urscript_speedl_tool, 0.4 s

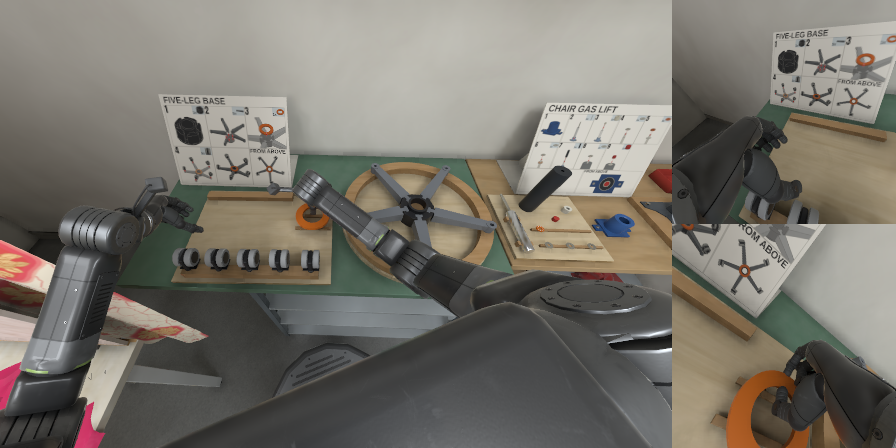R -68 606 505, 0 100 0, 3 0 100, 7, tips 17 31 106, 18 62 108, 7 44 65, -10 41 58, -21 40 53. L -362 482 359, 35 89 30, 64 0 -77, 60, tips 15 -9 124, 21 -85 126, 4 -84 125, -12 -85 122, -28 -87 109. Base. Head -20 54. Camera 649, 0 81 58, 100 0 0

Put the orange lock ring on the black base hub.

speedl(in_tool([-0.130, 0.043, -0.144, -0.09, 0.00, -0.35]), a=5) # right
rq_move(255) # right
set_thumb([0.000, 0.000, 0.000]) # right
set_index([0.000, 0.000, 0.000]) # right
set_middle([0.000, 0.001, -0.004]) # right
set_ring([-0.002, 0.002, -0.002]) # right
set_little([-0.001, 0.002, -0.002]) # right
speedl(in_tool([-0.001, 0.000, 0.000, 0.00, 0.00, 0.00]), a=5) # left
rq_move(95) # left
set_thumb([0.000, 0.000, 0.000]) # left
set_index([0.000, 0.000, 0.000]) # left
set_middle([0.000, 0.000, 0.000]) # left
set_ring([0.000, 0.000, 0.000]) # left
set_little([0.000, 0.000, 0.000]) # left
set_base([0.000, 0.000, 0.000])
set_head([0.00, 0.00])
